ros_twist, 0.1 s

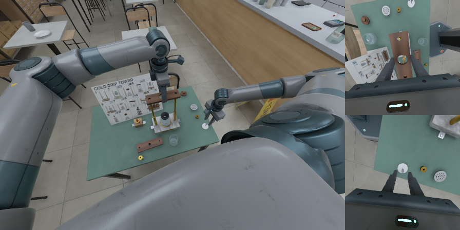R 347 -430 88, 0 0 -100, 100 -1 0, 38. L 502 -168 335, 0 0 -100, -98 18 0, 57. Base. Camera 116 -34 803, 46 -23 -86, -44 -90 0

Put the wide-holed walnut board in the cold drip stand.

right_twist: {linear: {x: 0.000, y: 0.000, z: 0.000}, angular: {x: 0.00, y: 0.00, z: 0.00}}
right_gripper: {position: 0.038}
left_twist: {linear: {x: 0.001, y: 0.009, z: -0.073}, angular: {x: 0.00, y: 0.00, z: 0.00}}
left_gripper: {position: 0.042}
cmd_vel: {linear: {x: 0.000, y: 0.000}, angular: {z: 0.00}}
